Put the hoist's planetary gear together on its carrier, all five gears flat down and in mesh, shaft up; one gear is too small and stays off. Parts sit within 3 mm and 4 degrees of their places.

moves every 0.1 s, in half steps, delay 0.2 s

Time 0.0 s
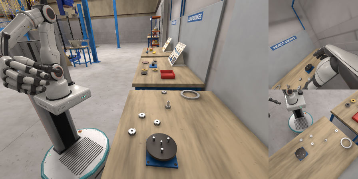C527 R411537359587541527535488407136t521485675i530648677m506649678r482650673l460647646e356472461

hold
B503503500
B511511500
B522521500
B531530500
B537537500
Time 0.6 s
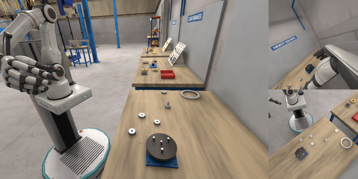C527 R417537360587540527535488407136t521484675i530648677m506649678r482650673l460647646e363472463

B540540500
B540539500
B538537500
B532531500
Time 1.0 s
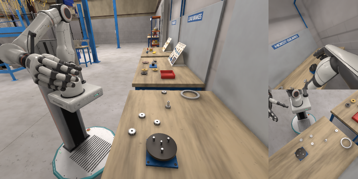C527 R441537366587541527535488407136t521484675i530648677m506649678r482650673l460647646e386472468

B523523500
B513512500
hold
hold
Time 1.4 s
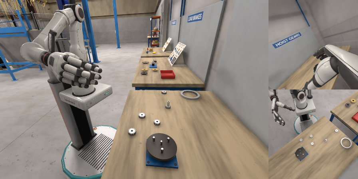C527 R456537370587541527535488407136t521484675i530648677m506649678r482650673l460647646e400472472

hold
hold
hold
Rm500498500
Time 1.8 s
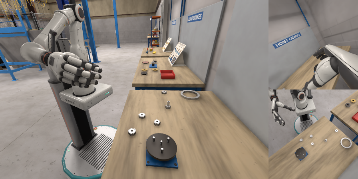C527 R455537369587541527535488407136t521484675i530648677m506649678r482650673l460647646e400472472

Ri497500500m500479499r500489502l500498501
Ri494500500m500443482r500447494l502472509
Ri493500499m502424449r502413457l508428497
Ri495500499m503441434r504428428l510414458
Rm503474451r502467438l506445433
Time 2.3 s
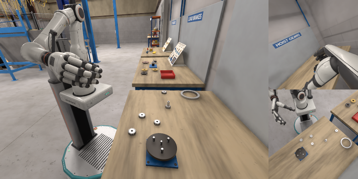C527 R455537369587541528535488407120t521484675i525648677m505604667r482610671l461627653e400472472

Rl502484451
Rm500499494r501499494l500501478
Rm500500498r501500497l501501494
Rt500501501i500493502r500501494l501501495
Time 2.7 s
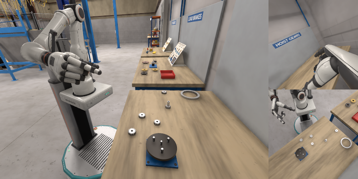C527 R455537369587541527535488407099t521484675i522648676m509562607r485556600l469555591e400472472

R506500503499498504500t500507501i500486502
R513502506497494508500t500511501i500482501
R521502509492488513500t500514501i500487500
R528504512491484519500i500488500r500500499
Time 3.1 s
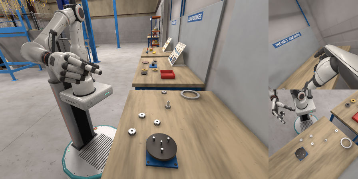C527 R456537370586542528536489407090t521487676i522636678m509562606r486557595l470556585e400472472

R536506518488482523500i500487500
R539508520486480524500t500503498i500487500
R543508523484478524500t500509499i500488500
R543508523484478524500t500512500i500495500
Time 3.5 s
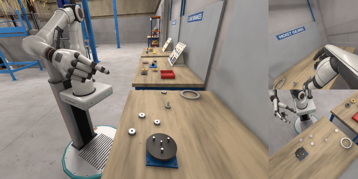C527 R462539373575557535549488414069t522500677i522619678m509562606r486557594l470556584e396473473

R541508524482480524500t500513500i500495500
R541508524483480522500t500513500i500496500
R542508527481478519500t500512500
R544510527479478519500t500501500
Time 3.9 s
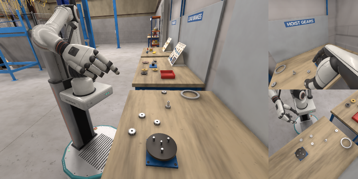C527 R470543379556573538566489425050t522515677i522610678m509562606r486557594l470556584e390473473

R542508529479478519500t500507500i500490499m500500497r500500497l500500498
R542510531477478519500t499502500i499500500m500500499r500500499l500499500
R542512531477478517500t500506500i500497500
R541512535477478515500t500501500i500505500m500500502r500500501l500500501
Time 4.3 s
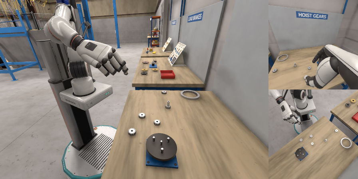C527 R479546385537586535579490440037t522523677i522602677m509562604r486557593l470556583e385472470

R541512535476478512500i500503500r500500501
R543514535474478512500
R543514535474478510500
R541516537474476508500
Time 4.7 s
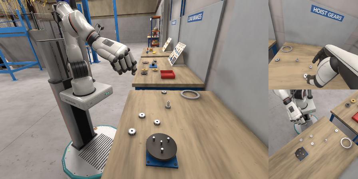C527 R487549391520595523590492456037t521526677i522607678m509562605r486557594l469555584e381472466

R539516538474476508500
R538518540473476506500
R539518538473478504500
R536518540475478504500
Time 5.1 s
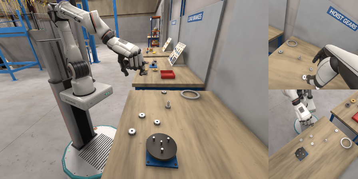C527 R496553398509599506597493475037t521526677i522607678m509562606r486557594l469556584e378472461

R536520540475476502500
R536520540474476500500
R536522540474476500500
R534522542474476498500
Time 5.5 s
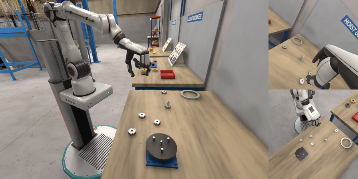C527 R504557405506599487600493495037t521526677i522607678m509562606r486557594l469556584e378471456

R534522542476474496500
R534522542476474496500
R532526541476474496500
R532526541477472494500
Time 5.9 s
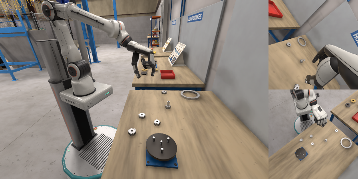C527 R513561413511594469599494515037t521526677i522607678m509562606r486557594l469556584e380470451

R532526541477472494500
R532528543479472493500
R532530543481472493500
R532530541479472493500
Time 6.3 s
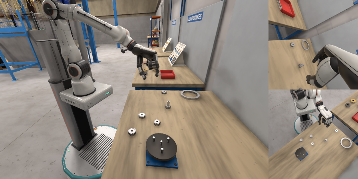C527 R521566421521586454593496536038t521526677i522607678m509562606r486557594l469556584e385469448

R532532543481470491500
R531532545483468491500
R532532543485468492500
R531536545487468492500
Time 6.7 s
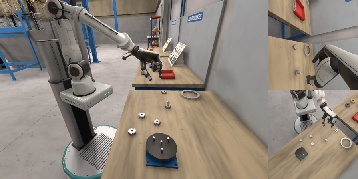C527 R529572430536577448583499556038t521526677i522607678m509562606r486557594l469556584e392469447

R531538545489466492500
R530538543489464492500
R530540541491464493500
R529540537495464493500
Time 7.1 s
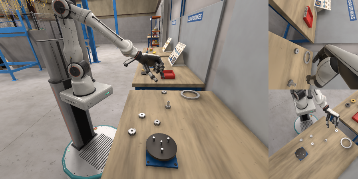C527 R538579440553569451566502575038t521526677i522607678m509562606r486557594l469556584e403469447

R527540535497464495500
R523542532499462496500
R522542528500462498500
R519542523502464500500
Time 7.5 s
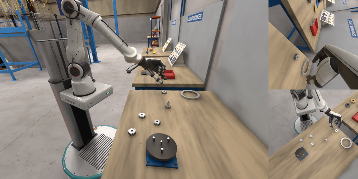C527 R545587449567564464544505590038t521526677i522607678m509562606r486557594l469556584e416471446

R515542521502464500500
R508542513502466500500
R503536507504474503500
R500530502503480505500
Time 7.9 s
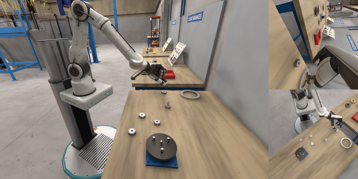C527 R550596456575564483518505598038t521526677i522607678m509562606r486557594l469556584e430475442

R496520497502486502500
R496510497502492500500
R496504499
hold
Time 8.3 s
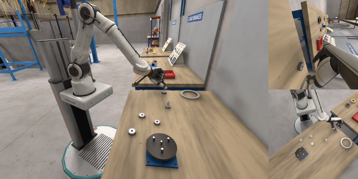C527 R550602458575566495504503600038t521526677i522607678m509562606r486557594l469556584e436478440

hold
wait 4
R496496497
R494496497
hold
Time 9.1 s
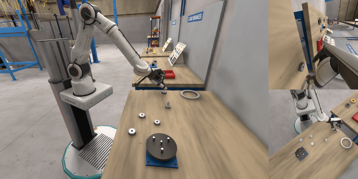C527 R550602458575566496503503600038t521526677i522607678m509562606r486557594l469556584e436478440

hold
hold
R497514493500500502500t500505500i500496500
R494532489
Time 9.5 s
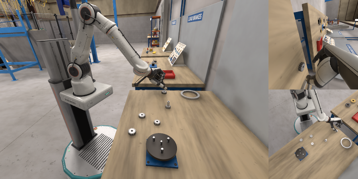C527 R550602458575566496503503600038t521526677i522607678m509562606r486557594l469556584e436478440

R496538489t500505500i500496500
R497532495t500504500i500496500
R498526500t500504500
R496524499t500504500i499496500
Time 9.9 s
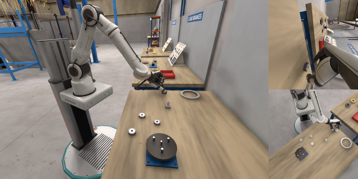C527 R549610456574567496503503600030t521531677i522603678m509562606r486557594l469556584e441481438

R498516500t500504500i499496500
R498510500t500504500i500496500
Rt500504500i500495500
Rt500499500
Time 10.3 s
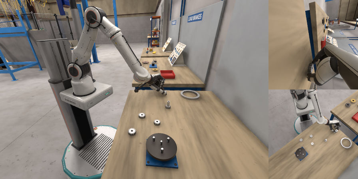C527 R549614456575566496503503600023t521536677i521599678m509562605r486557594l469556584e444483438

Ri500495500
Ri500494500
Ri501493500
Rt500505499i501494498l501500500
Rt501514497i502485496m500500496r500501497l501500498
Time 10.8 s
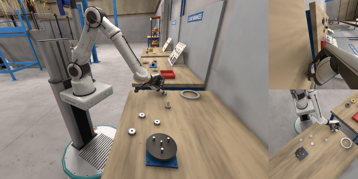C527 R549614456575566496503502600023t521535677i521596679m509562605r486557594l469556584e444483438

Rt502523494i504478493m500499495r500500496l501501496
Rt502525494i504476493m500500495r500500496
Ri504476493m500500495r500500496l501501496
Rt502523494m500500495r500500496l501501497
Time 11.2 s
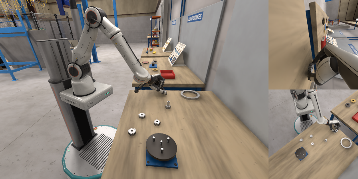C527 R549614456575566496503502600018t521538676i521594678m509561601r486557591l470556581e444483438

Rm500500496r500501496l501501497
Rm500500496r500501496l500501497
Rm500500496r500501496l500501497
R496498497m500500496r500501496l500501497
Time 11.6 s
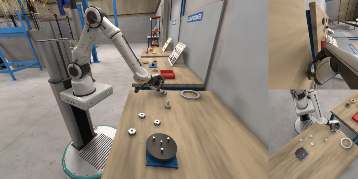C527 R549614456575566496503502600017t522539676i521594678m509562596r486558586l470558577e444483438

R495484495500502500500m500501496r499501497l500501497
R494468487500504500500
R491456466500510500500t501520495i503478494m500502498r499502498
R484452443500516500500t501513497i502485496r500502498l500500499
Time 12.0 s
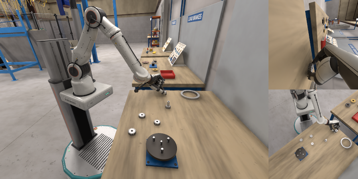C527 R549612455575566495504502600018t522539676i521594678m510562590r486559581l469559573e441481438

R480454422500522500500t501515496i503483495
R477460410500528500500t501518495i503480494r500502499
R478470406500528500500t501521494i503478494
R477474399498530502500t502524493i503477493
